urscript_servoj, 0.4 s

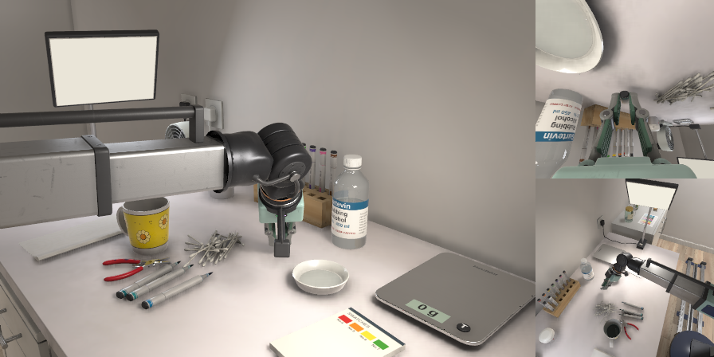R joints 10 87 101 128 31 -70 -68, 811 -23 47, 37 42 -83, -78 63 -3, 14. Torso joints 535. Camera 280 -613 422, 62 72 -32, 76 -65 -1
servoj([0.1741, 1.5126, 0.101, 0.128, 0.5352, -1.2233, -1.1894])
rq_move(218)
set_torso([0.535])

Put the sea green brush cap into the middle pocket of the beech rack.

servoj([0.0314, 1.5793, 0.112, 0.138, 0.2284, -1.1554, -1.6022])
rq_move(228)
